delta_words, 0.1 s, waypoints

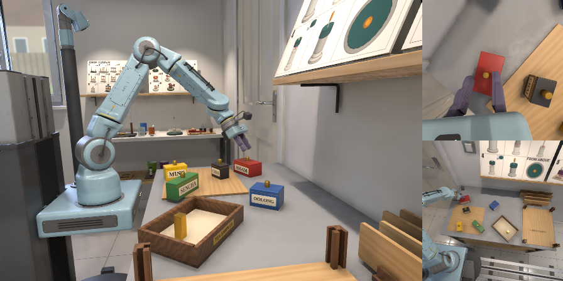R 117 187 958, 48 82 -32, -54 -1 -84, 34. Base. Camera 291, 0 16 99, 100 2 0

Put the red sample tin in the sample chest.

R down 5 tipaway 0 B500500500
